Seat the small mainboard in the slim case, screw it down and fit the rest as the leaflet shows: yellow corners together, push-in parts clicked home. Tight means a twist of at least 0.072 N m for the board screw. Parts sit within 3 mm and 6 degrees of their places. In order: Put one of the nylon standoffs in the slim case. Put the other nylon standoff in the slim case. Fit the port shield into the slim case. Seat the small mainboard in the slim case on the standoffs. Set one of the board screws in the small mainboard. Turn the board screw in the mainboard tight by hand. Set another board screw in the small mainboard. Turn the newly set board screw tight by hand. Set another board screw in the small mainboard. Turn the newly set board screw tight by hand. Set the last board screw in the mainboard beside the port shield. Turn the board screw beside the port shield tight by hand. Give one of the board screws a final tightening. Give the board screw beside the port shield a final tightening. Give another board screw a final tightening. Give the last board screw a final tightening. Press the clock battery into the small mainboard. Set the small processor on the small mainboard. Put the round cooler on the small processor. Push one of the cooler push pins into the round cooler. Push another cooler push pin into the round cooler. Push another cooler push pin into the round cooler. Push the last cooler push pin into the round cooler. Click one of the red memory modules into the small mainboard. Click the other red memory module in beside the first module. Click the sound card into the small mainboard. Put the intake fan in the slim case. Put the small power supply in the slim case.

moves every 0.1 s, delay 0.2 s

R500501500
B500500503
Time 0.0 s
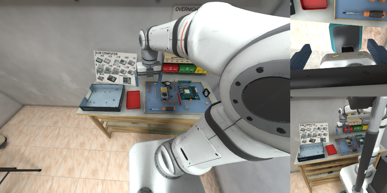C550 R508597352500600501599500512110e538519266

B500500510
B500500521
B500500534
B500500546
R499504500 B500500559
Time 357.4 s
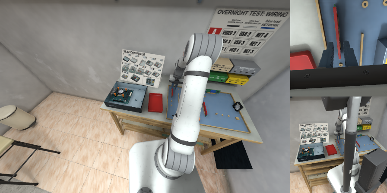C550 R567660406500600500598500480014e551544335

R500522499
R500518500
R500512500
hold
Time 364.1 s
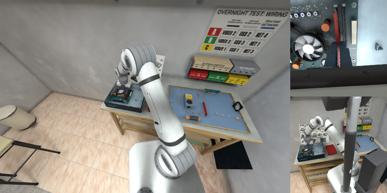C550 R461665396500600501598500479005e499551333

R500513501
R500513501
hold
hold
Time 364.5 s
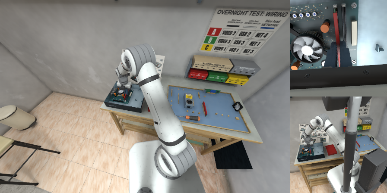C550 R461666397500600500598500479005e499551334

R500509501
R501505501
R501503501
R501502501
hold
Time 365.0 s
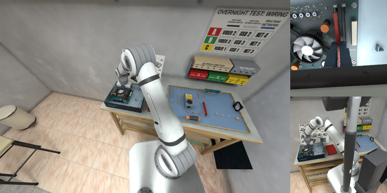C550 R462666396500600500598500479005e499551333

hold
hold
R500502501500500500514
R500502501500500500507
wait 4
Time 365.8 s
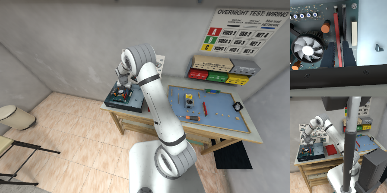C550 R461665396500600500598500479019e499551333

hold
hold
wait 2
R502492499
R506480498500500500510
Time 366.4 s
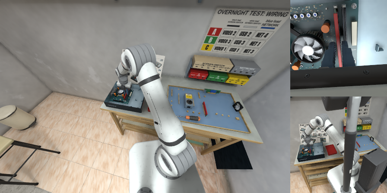C550 R462665396500600500598500479012e499551333

R517471496
R529470493
R541477490
R549487488
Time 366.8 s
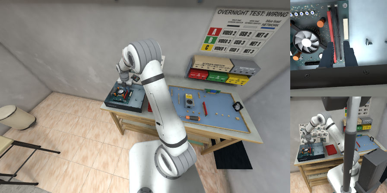C550 R471652394500600501598500479022e506543327

R553496487
R555501487
R555503486
R554503486
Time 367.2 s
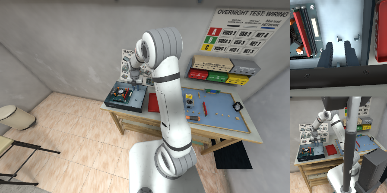C550 R491649389500600500598500479022e518534320

R554504487
R555504487
R555504487
R554503486500499499500
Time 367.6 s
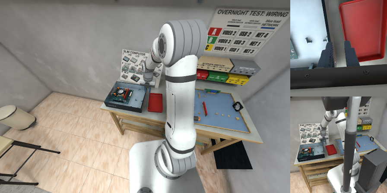C550 R515648383500600500598500479022e528530314

R554504487
R555504487
R555504487499500500500
R555503487
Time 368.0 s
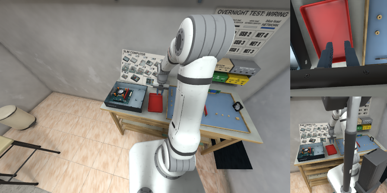C550 R538648378500600501598500480022e537527310

R555503487
R555504487
R554504487
R555504488500499499500
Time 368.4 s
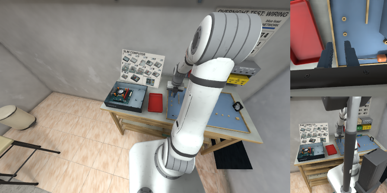C550 R562648372499600500598501480022e546526307

R555505488
R555505487
R555505487
R555506488
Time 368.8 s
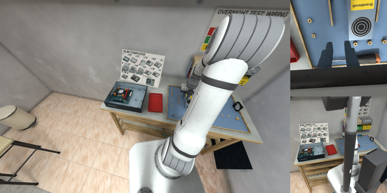C550 R585648366500600500598500480022e555527306

R555508488
R555510488
R552513489
R546516490
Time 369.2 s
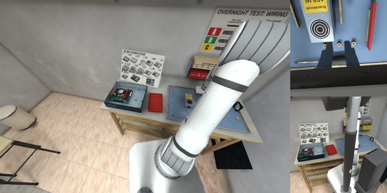C550 R609650360500600500598500480022e566530306

R533519493
R520519496
R508514499
hold
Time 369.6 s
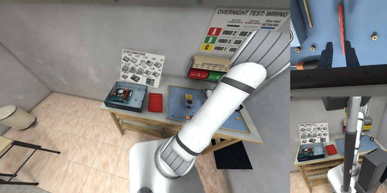C550 R623656357500600500598500480022e575535309

R500504500500500500500
hold
hold
R501510503500500500492
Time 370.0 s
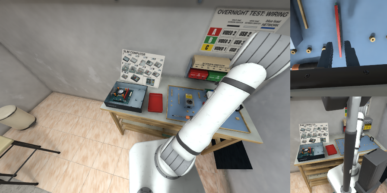C550 R624657357500600500598500480022e576536309

R502516506
R502521505
R501522502
R500519500
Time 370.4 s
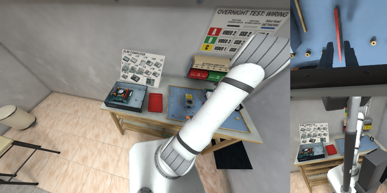C550 R625661359500600500598500480014e578538312

R500516500
R500511500
hold
hold
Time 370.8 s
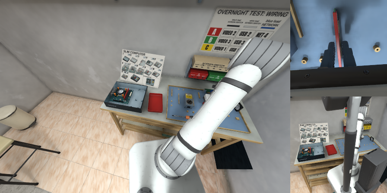C550 R625667359500600500598500480014e581541314

R500503500500501500486
hold
R500504500500500500500
hold
hold
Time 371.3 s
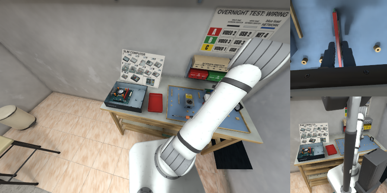C550 R625666359500600500598500480006e581541314

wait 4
R500498500
R500492500
R500486500
R500485500
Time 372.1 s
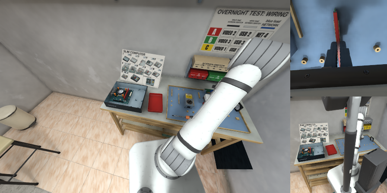C550 R625665359500600500598500480005e580539313

R500492500
hold
R500504500
hold
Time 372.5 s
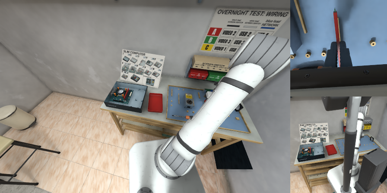C550 R625659359500600500598500480005e578537311

R499502500
R496494501
R490485502
R477481505
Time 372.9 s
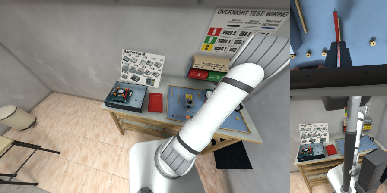C550 R624657359500600500598500480005e576537310

R464482508
R454486510
R450491511
R449495512
